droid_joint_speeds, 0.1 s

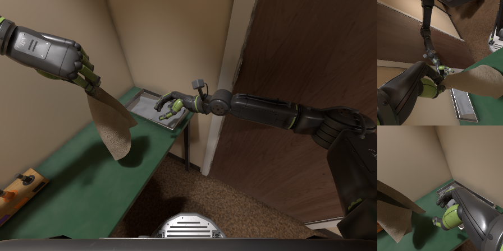R joints 72 30 -88 98 78 -18 66, 475 104 148, -30 82 -49, 94 35 0, 32, tips 15 23 124, 23 70 125, 6 70 125, -10 40 66, -21 39 60. L joints 108 75 -80 113 127 -73 -70, 404 243 321, 45 -10 -89, 22 98 0, 0, tips 15 -41 124, 25 -50 126, 6 -51 125, -10 -43 56, -22 -42 51. Torso joints 392. Base. Head 0 52. Camera 97 1 554, 62 0 -79, 0 -100 0

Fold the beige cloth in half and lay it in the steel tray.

[-0.26, -0.25, 0.30, -0.42, 1.32, -0.25, -1.56, 0.66, 0.000, 0.000, 0.000, 0.000, 0.000, 0.000, 0.000, 0.000, 0.000, 0.000, 0.000, 0.000, 0.000, 0.000, 0.000, 0.00, 0.00, 0.00, 0.01, 0.00, 0.00, 0.01, 1.00, 0.000, 0.000, 0.000, 0.000, 0.000, 0.000, 0.000, 0.000, 0.000, 0.000, 0.000, 0.000, 0.000, 0.000, 0.000, 0.000, 0.000, 0.000, 0.00, 0.00, 0.00]
